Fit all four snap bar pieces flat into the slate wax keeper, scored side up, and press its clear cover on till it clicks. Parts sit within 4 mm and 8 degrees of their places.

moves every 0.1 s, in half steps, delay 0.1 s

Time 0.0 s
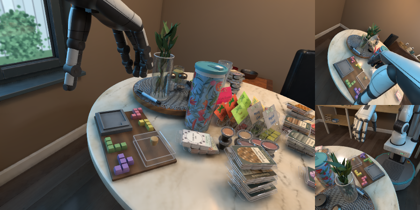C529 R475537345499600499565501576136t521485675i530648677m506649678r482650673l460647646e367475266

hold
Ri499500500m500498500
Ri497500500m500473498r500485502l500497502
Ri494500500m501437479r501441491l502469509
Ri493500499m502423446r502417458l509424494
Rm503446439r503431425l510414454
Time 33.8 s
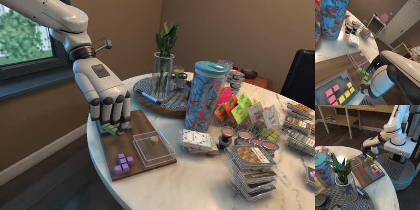C529 R474580357500600497586499448030t521531676i522601678m509564589r486561579l469559572e393474290

R499498522501444498500
R499498522501444498500
R497498521502442496500
R497496521503442497500
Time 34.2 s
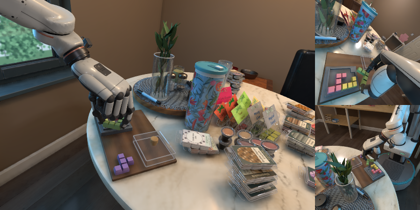C529 R475580362502600496600498495030t521531676i522601678m509564589r486561579l469559572e389473282

R497496521503444499500
R500498520503444499500
R500498520503444499500
R498498519503446499500
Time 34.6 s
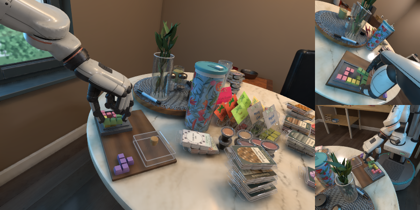C529 R474580367503600497595498533030t521531676i522601678m509564589r486561579l469559572e386472278

R500498515503454497500
R501498512503464497500
R501498512503468499500
R502498510502468501500
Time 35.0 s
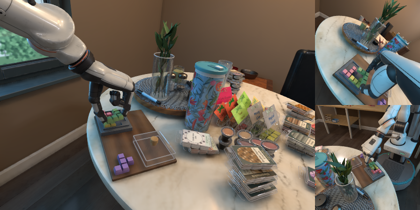C529 R474580371505600499577497564030t521531676i522601678m509564589r486561579l469559572e386472277

R502498510502470501500
R502498510503472499500
R502500510502472501500
R500500509502470501500
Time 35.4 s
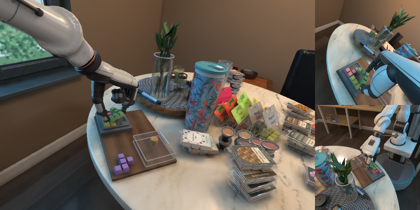C529 R474580373506600500562496578030t521531676i522601678m509564589r486561579l469559572e388472279

R500500511502468501500
R501500513502466501500
R501500513502464501500
R500500515502456501500
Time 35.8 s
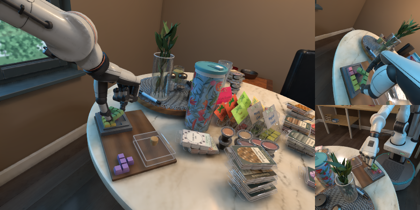C529 R475580376506600502540496592030t521531676i522601678m509564589r486561579l469559572e392473282

R501498518504448502500
R501498522503444503500
R501500522501444503500
R500502520501450503500
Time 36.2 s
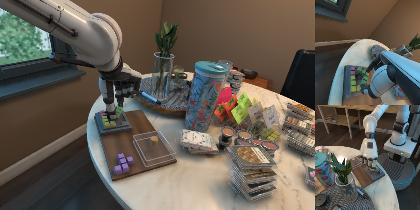C529 R475580382505600505496495600030t521531676i522601678m509564589r486561579l469559572e402475289

R502500516501454503500
R501500513501460503500
R501500512501468503500
R500500509501476503500
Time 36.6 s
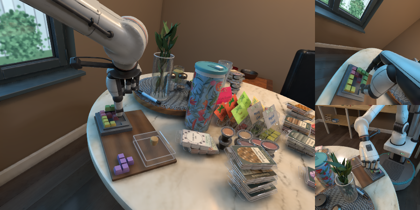C529 R475580385503600507469494595030t521531676i522601678m509564589r486561579l469559572e411478295

R499498506501482503500
R499498502501490503500
hold
hold
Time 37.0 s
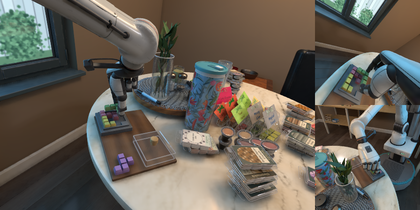C529 R475580386501600508458493591030t521531676i522601678m509564589r486561579l469559572e414480298

hold
R498502504499498502500
R499506508498498504500
R499510506
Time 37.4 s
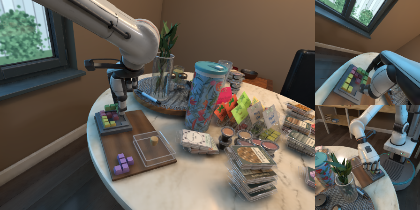C529 R475581387500600507457493590030t521531676i522601678m509564589r486561579l469559572e416480299

R499512502
R498512499
R498512499
R499510497
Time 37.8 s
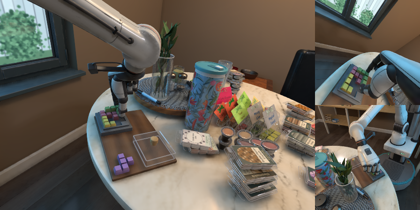C529 R475584388499600507457493590030t521531676i522601678m509564589r486561579l469559572e417481300

R499508497
R500504500
R500502500
hold
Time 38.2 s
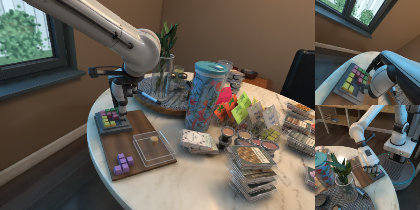C529 R475586388499600507458493590030t521531676i522601678m509564589r486561579l469559572e417481300

hold
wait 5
R498498499t500508499i501492499
Rt500499500i500499500
Ri500501500
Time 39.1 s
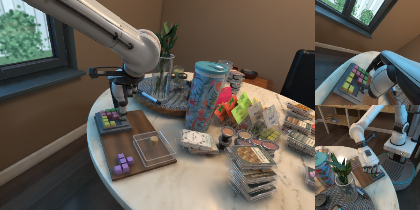C529 R475586388499600507458493590031t521530676i522601678m509564589r486561579l469559572e417481300

Rt500499500i500502500
Rt500498500i500503500
Rt500497500i500503500
Rt500497500i500503500
Rm500498507r500499502l500499502
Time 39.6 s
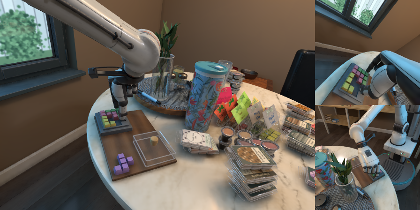C529 R475586388499600507458493590036t521527676i522605678m509564589r486561579l469559572e417481300

Rm500497510r500497509l501497508
Ri500501500m500498511r500498506l501498505
R499492497m499500508l501498508
R499480497m499501506r500498505l501499506
